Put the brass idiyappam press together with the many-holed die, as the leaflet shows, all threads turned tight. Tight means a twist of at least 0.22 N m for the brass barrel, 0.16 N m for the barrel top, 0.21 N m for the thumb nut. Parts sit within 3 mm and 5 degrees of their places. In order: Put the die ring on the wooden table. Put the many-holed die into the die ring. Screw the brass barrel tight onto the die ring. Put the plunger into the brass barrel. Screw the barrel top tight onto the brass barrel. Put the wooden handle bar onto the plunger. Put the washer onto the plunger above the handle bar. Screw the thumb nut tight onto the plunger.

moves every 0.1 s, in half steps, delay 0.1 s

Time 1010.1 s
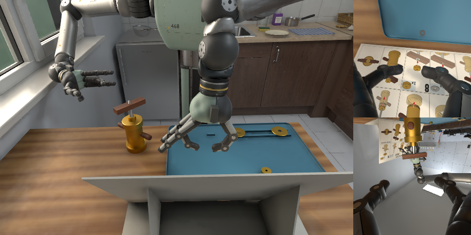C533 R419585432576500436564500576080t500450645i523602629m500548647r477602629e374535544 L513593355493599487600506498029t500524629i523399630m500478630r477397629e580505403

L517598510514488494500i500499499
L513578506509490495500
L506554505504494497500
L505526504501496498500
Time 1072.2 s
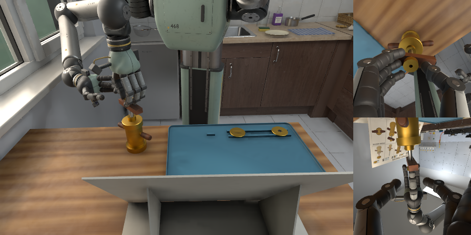C533 R438585421576500436564500576038t500471645i523602630m500527646r477602630e373538531 L459578401500600500428500569035t500525645i523478646m500472647r477479646e531480425

Lm500502500r500498500
R508498497 Li500499500r500498500
R517498488 L504494502
R527500480 L502492501500484500500
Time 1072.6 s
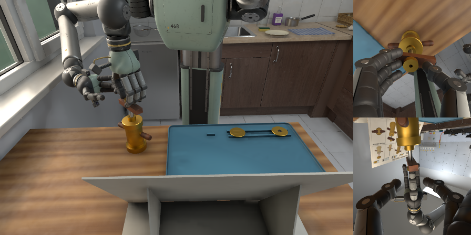C533 R439585420576500435565500576038t500471645i523603629m500527646r477603629e373538531 L459577401500600500428500569035t500527645i523475647m500474647r477475646e531480425

R534502476 L503496499501446498500
R535502473 L503500499501416498500
R535500473 L502500501501404498500
R534500474 L502500501500404500500
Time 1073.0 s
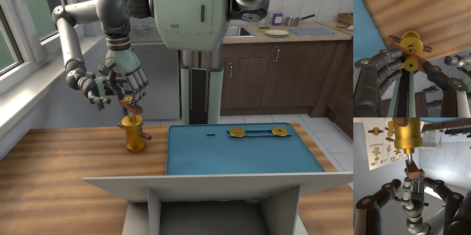C533 R445586414577500436564500577038t500471645i523603629m500527646r477603629e373540524 L459577401500600500405500530035t500527645i523475647m500474647r477474646e531482423

R531500477 L502498501500402500500
R524500483 L504498500501402498500
L504500500501404498500
R504498500 L502500501501418498500e493508501
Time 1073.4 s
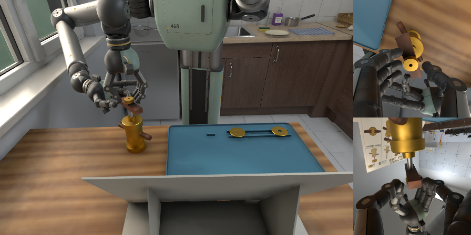C533 R451586410577500436564500577038t500471645i523603629m500527646r477603629e374542518 L459577401500600500409500458035t500527645i523475647m500474647r477474646e532488418

L504500502501456498500
L503498504500488500500
hold
hold
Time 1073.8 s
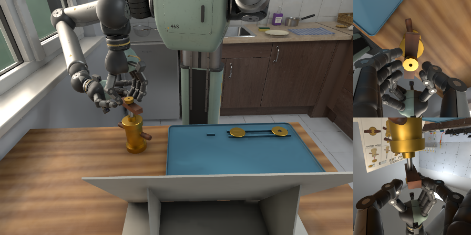C533 R451586410576500436564500576038t500471645i523603629m500527646r477603629e374542518 L459577401500600500426500433035t500527645i523475647m500474647r477474646e532488418

L506500501
hold
L505500503
hold
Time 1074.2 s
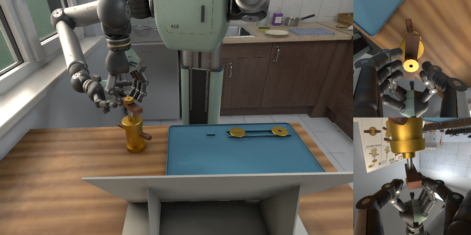C533 R451586410576500436564500576038t500471645i523603629m500527646r477603629e374542518 L460577401500600500426500433035t500527645i523475647m500474647r477474646e533489418

L504498502
hold
Rt500502500m500499500 Lt500498500i500502500m500502500r500501500
Rt500505500m500496500 Lt500495500i500505500m500505500r500505500
Lm500505500
Rt500505500m500496500 Lt500495500i500505500m500505500
Rt500505500m500496500 Lt500495500i500505500m500505500r500505500
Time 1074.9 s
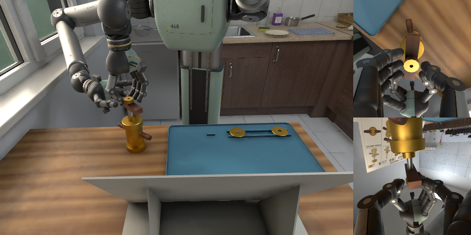C533 R451586410576500436564500576032t500474645i523603629m500524646r477603629e374542518 L460577401500600500425500433028t500524645i523478647m500478647r477477646e533489418

Rt500505500m500496500 Lt500495500i500505500m500506500
Rt500505500m500496500 Lt500499500i500505500m500501500r500504500
Rt500505500m500501500 Li500505500m500500499r500505500
Rt500505500 Lt500500499i500505500
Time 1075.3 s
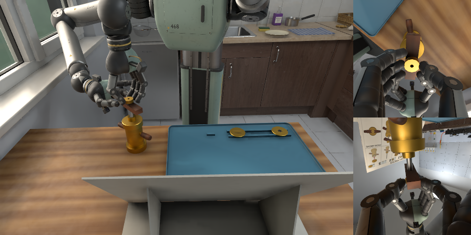C533 R451586410576500436564500576024t500479645i523603629m500521646r477603629e374542518 L460577401500600500425500433023t500521645i523483647m500480648r477482646e533489418

Rt500505500 Li500505500r500505500
Rt500505500 Li500505500r500505500
Rt500505498i500499501m500491497r500499501 Li500505500r500505500
Rt500514493i500495504m500474490r500495504 Li500505500m500501500r500505500
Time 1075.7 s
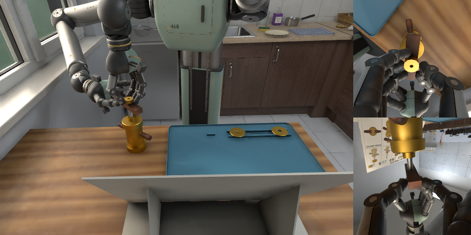C533 R451586410576500435565500576022t500484645i523603629m500524647r477603629e374542518 L460577401500600500425500433025t500521645i523489647m500478647r477487646e533489418

Rt500523487i500494505m500460480r500494505 Li500505500r500505500
Rt500526485i500494505m500459477r500494505 Li500504500r500505500
Rt500527485i500494505r500494505 Li500503500r500505500
Ri500494505r500494505 Lt500490497i500505498m500506498r500504498
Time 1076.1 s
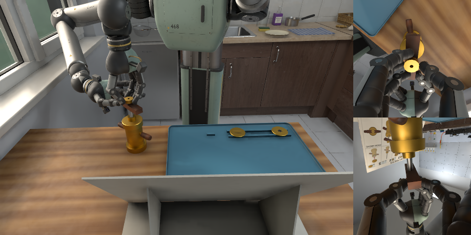C533 R451586410576500435565500576017t500485644i523598633m500520646r477598633e374542518 L460577401500600500425500433025t500521645i523494647m500478647r477493647e533489418

Rt500526486i500493505r500493505 Lt500480492i500509495m500512496r500508495
Ri500493505r500493505 Lt500472486i500513492m500516494r500511493
Ri500494504r500494504 Lt500475487i500510494m500517494
Ri500494504r500494503 L505498504500506500500t500477488i500507497m500520493r500507497
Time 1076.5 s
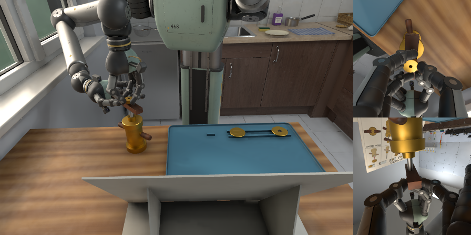C533 R451586410576500436564500576017t500486644i523591639m500520646r477591639e374542518 L459578401500600500426500433021t500516643i523502643m500478647r477500643e533489418

L505498504500528500500t500479490m500523493
L505498504499552502500t500480490i500501500r500501500
Rr500495503 L506498505499564502500
Rr500494503 L506498505497568501500m500524492
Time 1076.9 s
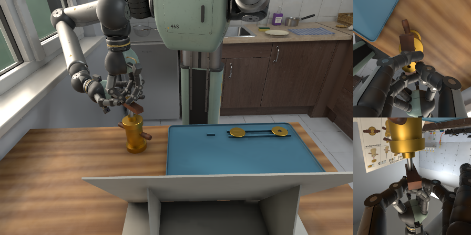C533 R451586410577500436564500577017t500486644i523585642m500521646r477585642e374542518 L459578401500600500414500449020t500514643i523509640m500476647r477507640e532487419

L506500505497570501500
L507498503500568500500
L507498503500566500500
L507500503499568502500
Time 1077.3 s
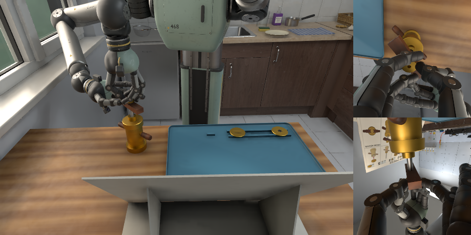C533 R452586410577500436564500577017t500486644i523585642m500521646r477579645e374542517 L459577401500600500400500497021t500515643i523509640m500476647r477507640e531484422

L507500503501570503500e497480516
L508498506499564502500t500479490i500501500r500501500e495482515
L510498507500540500500m500524491e496490509
L509500504500516500500
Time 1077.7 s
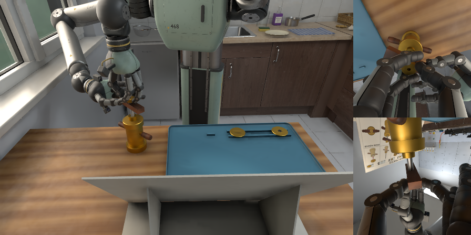C533 R452586410577500436564500577017t500486644i523585642m500521646r477579645e374542517 L459577401500600500410500544018t500514643i523509640m500477647r477508639e531480425

hold
hold
L509500504500520500500
L509500504500540500500
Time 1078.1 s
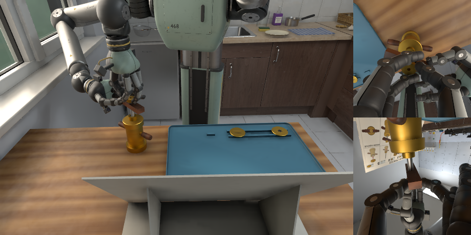C533 R452586410577500436564500577017t500486644i523585642m500521646r477579645e374542517 L459577401500600500413500550019t500514643i523510640m500477647r477508639e531479425

L511500505500548500500
L511500505500546500500i500501500m500525491
L511500505500528500500
Lt500481490i500502500m500523491r500498503
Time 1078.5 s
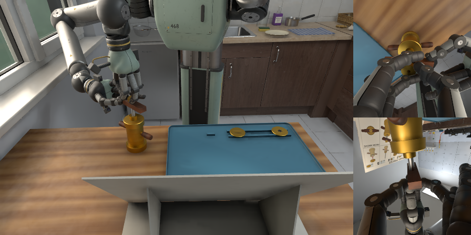C533 R452586410577499436564500577017t500486644i523585642m500521646r477579645e374542517 L459577401499600499433500574013t500511642i523510640m500480646r477511638e530477427

hold
Lm500524491
Lt500486493m500518494r500498502
Lt500495498m500506498r500499500
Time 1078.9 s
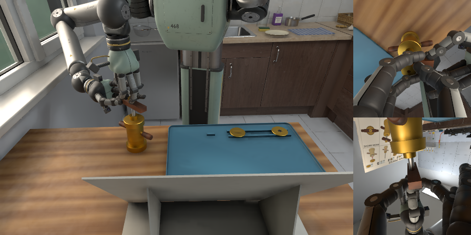C533 R452586410577499436564500577017t500486644i523585642m500521646r477579645e374542517 L459577401499600499436500577013t500511643i523512640m500480647r477511639e530477428

Lt500501500i500499500m500499500
Li500498500
Lt500500499m500499500r500498500
Lt500499499i500497500r500498500
L508500502t500500499i500496501m500498500r500496501
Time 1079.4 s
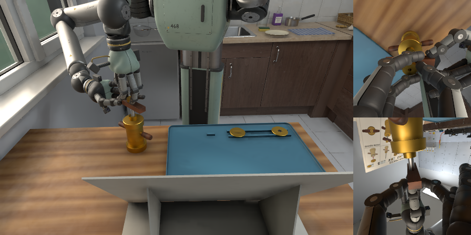C533 R452586410577500436564500577017t500486644i523585642m500521646r477579645e374542517 L459577401499600500436500577020t500516644i523510640m500478647r477510638e530477427

Lt500505500i500487504m500494500r500487504
Lt500511500i500479505m500489499r500482505
Lt500517500i500475505m500486499r500470506
Lt500520500i500474504r500476505
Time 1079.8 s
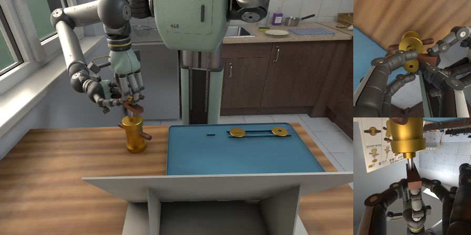C533 R451586410576500435565500576017t500486644i523585642m500521646r477579645e374542517 L460578401500600500436500577033t500522644i523496643m500471647r477497642e531477427

Lt500511500i500479502m500494500r500478503
Lt500503501i500486501m500499500r500487502
Lt500497501m500502501
Lm500503500
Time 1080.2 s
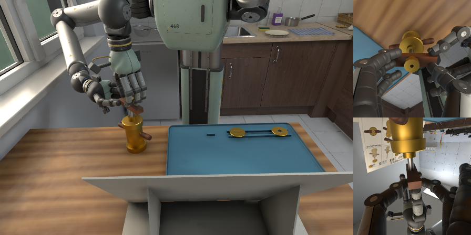C533 R451586410576500435565500576017t500486644i523585642m500521646r477579645e374542518 L460578401500600500436500577054t500535644i523473646m500463646r477473646e531477427

Lt500497500m500503500
Lt500498500m500503500
Lm500503500
Lm500504500
L504496502
hold
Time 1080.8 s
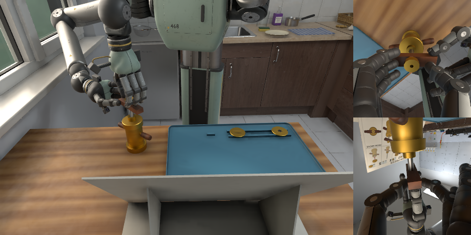C533 R451586410576500435565500576017t500486644i523585642m500521646r477579645e374542518 L460578401500600500436500577046t500532645i523471646m500468647r477471647e531477427

L504496502
Lm500501500
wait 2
L502498501500456500500t500497500i500503500m500503500r500503500
L502498501501412498500i500501500m500501500r500502500
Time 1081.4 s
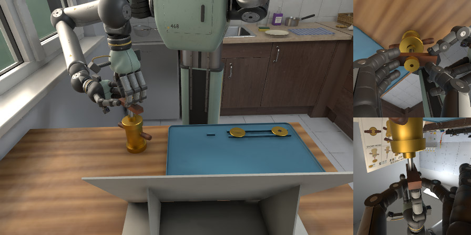C533 R451586410576500435565500576017t500486644i523585642m500521646r477579645e374542518 L460577401500600500436500577044t500532645i523471646m500470647r477471647e531477427

L502500501501396498500t500488497i500506499m500506499r500507499
L502500501501394498500t500498500i500502500m500502500r500502500
L502498501501396498500t500494499i500503500m500503500r500503500
L503498499500396500500t500502501i500500501r500499500
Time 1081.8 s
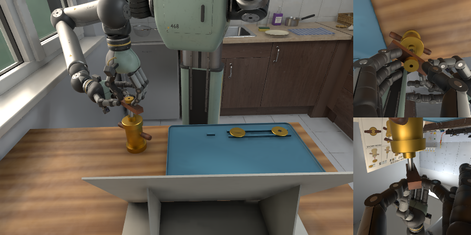C533 R451586410576500435565500576017t500486644i523585642m500521646r477579645e374542518 L459577401500600500401500514033t500525644i523475646m500474646r477476646e532482423

L504500500500396500500
L504498500501396498500
L504498502501396498500e493520492
L504500502501402498500e494508499
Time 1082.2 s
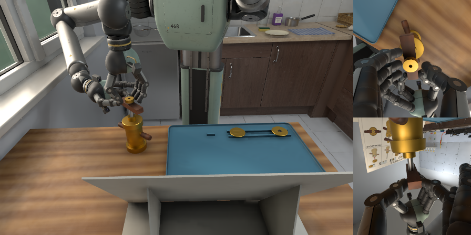C533 R451586410576500435565500576017t500486644i523585642m500521646r477579645e374542518 L460577401500600500421500439034t500526645i523475647m500475646r477475646e533488418

L504500502501438498500
L504498502500478500500
hold
hold
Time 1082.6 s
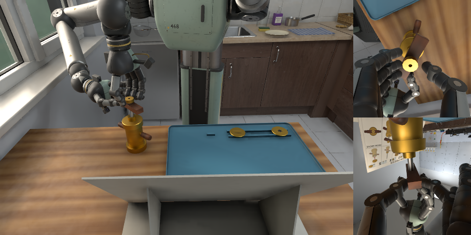C533 R451586410576500435565500576017t500486644i523585642m500521646r477579645e374542518 L460577401500600500457500410034t500527645i523475647m500475646r477475646e533489417

Lt500499500i500502500m500501500r500501500
Lt500496500i500505500m500505500r500504500
L503498504i500505500
Lt500496500i500505500m500505500r500504500
Lt500496500i500506500m500499500r500504500
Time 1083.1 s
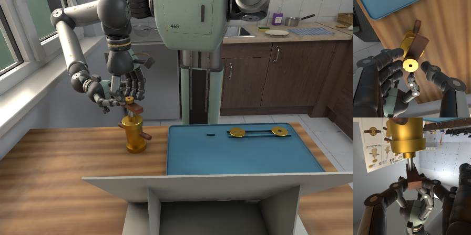C533 R451586410576500435565500576017t500486644i523585642m500521646r477579645e374542518 L460577401500600500457500410029t500524645i523478647m500477647r477477646e533489417

L504498502t500496500i500505500r500504500
Lt500496500i500506500r500504500
Lt500496500i500506500r500504500
Lt500496500i500506500r500504500
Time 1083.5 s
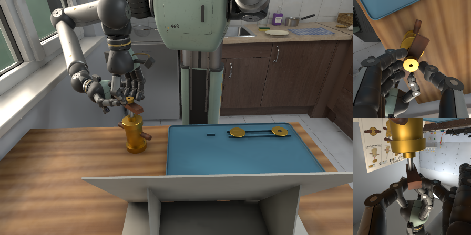C533 R451586410576500435565500576017t500486644i523585642m500521646r477579645e374542518 L460577401500600500457500410026t500520645i523484647m500476647r477482646e533489417

Lt500501500i500506500r500504500
Li500506500r500504500
Li500506500r500504500
Li500506500r500504500
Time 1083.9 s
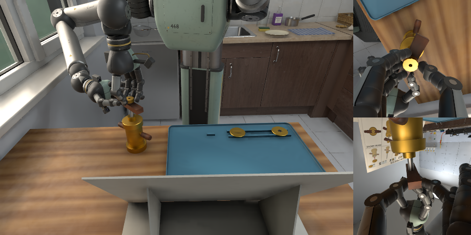C533 R451586410576500435565500576017t500486644i523585642m500521646r477579645e374542518 L460577401500600500457500410026t500520645i523490647m500476647r477486646e533489417

Lr500505500
Lr500505500
Lr500505500
Lr500505500
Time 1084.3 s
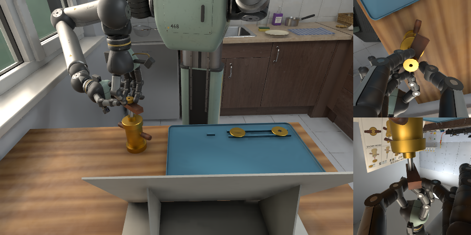C533 R451586410576500435565500576017t500486644i523585642m500521646r477579645e374542518 L460577401500600500457500410027t500521645i523496647m500476647r477491647e533489417

Lt500495498i500503498m500503499r500502499
Lt500484494i500508496m500509498r500506497
Lt500498500i500499500m500503500r500502500
Lt500497500i500501500m500502500r500501500
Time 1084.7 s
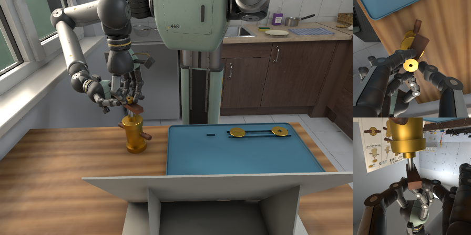C533 R451586410576500435565500576017t500486644i523585642m500521646r477579645e374542518 L460577401500600500457500410023t500518644i523499646m500477646r477495646e533489417

Lt500489495i500504498m500510497r500505498
Lt500477488i500511494m500515495r500511494
Lt500475487i500512494m500516495r500511494
Li500509496m500518494r500509496
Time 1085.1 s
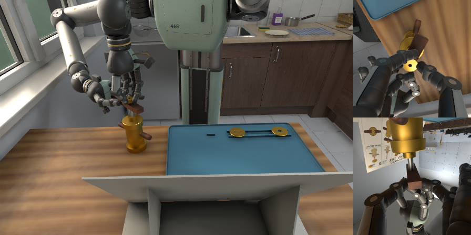C533 R451586410576500435565500576017t500486644i523585642m500521646r477579645e374542518 L460577401500600500457500410021t500516643i523503643m500477647r477501644e533489417

Lt500479489m500520493
L505500504500504500500t500480490m500522493
L505500504500522500500m500523493
Rt500524487m500459477r500499500 L505498504499540502500i500501500
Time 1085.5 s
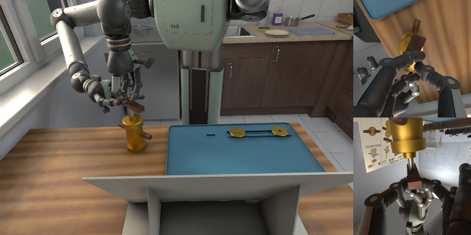C533 R451586410577500436564500577017t500486644i523585642m500521646r477579645e374542518 L460577401500600500456500410020t500513642i523512640m500475647r477509640e533489417

L505498504499548502500
L504498506500548500500m500523492
L504498506500530500500
Lm500524492
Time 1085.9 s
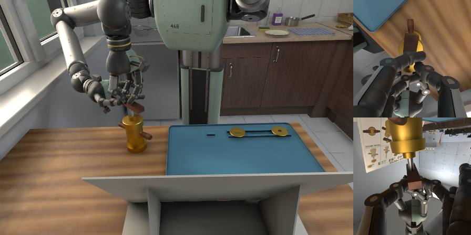C533 R451586410577500436564500577017t500486644i523585642m500521646r477578645e374542518 L460578401500600500430500429020t500512642i523513640m500475647r477509640e532487419

hold
hold
L504498506500522500500
L503498508499542502500
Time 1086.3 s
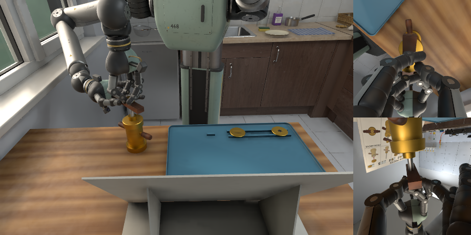C533 R451586410577500436564500577017t500486644i523585642m500521646r477578645e374542518 L459577401500600500426500433020t500512642i523513640m500475647r477509640e532487419

L503498508499548502500
L505498507500546500500
L505498507500530500500
hold
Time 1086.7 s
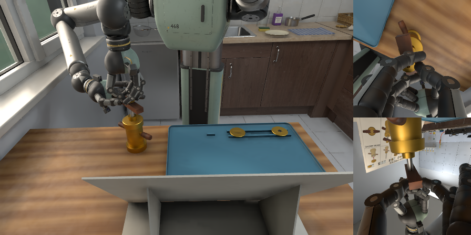C533 R452586410577500436564500577017t500487643i523585642m500522646r477578645e374542518 L459577401500600500409500459020t500513643i523513640m500475647r477509640e532485421

hold
hold
Rt500512495m500476491 L505500504t500481491
Rt500501500m500500501 Lm500524491r500501500
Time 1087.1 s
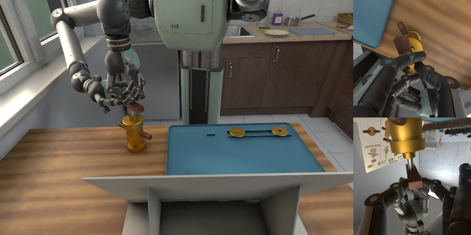C533 R451586410577500436564500577017t500487643i523585642m500522646r477578645e374542518 L459577401500600500408500461019t500512643i523513640m500475647r477509640e532484421

Rt500499500 L503500504
Rm500500499 L501498503i500501500m500525491
Rt500499500m500499499
Rt500498500m500499499 L501500503
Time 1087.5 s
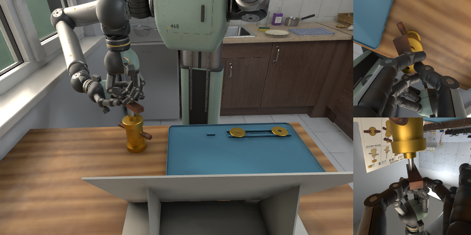C533 R451586410577500436564500577022t500486644i523585642m500525647r477578645e374542518 L459577401500600500408500461019t500512643i523513640m500475647r477510640e531484421

Rt500494500i500501499m500503500r500502499
R500498504t500485500i500509494m500507499r500512494 L503498504
R486498515t500485501i500510493m500510499r500514492
R470498530t500488501i500511492m500506500r500517490
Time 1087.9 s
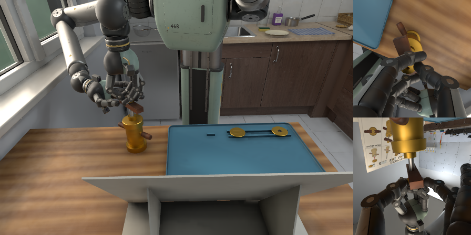C533 R450586410576500436564500576033t500478644i523589640m500529646r477583642e374542518 L459577400500600500408500462019t500511643i523513640m500475647r477510640e531485421

R458498542t500493501i500509493m500501500r500515490
R450498549i500508493r500511492
R446498552i500506495m500497500r500506495 L504498502500486500500
R448498548m500497500r500502498 L504498502500472500500
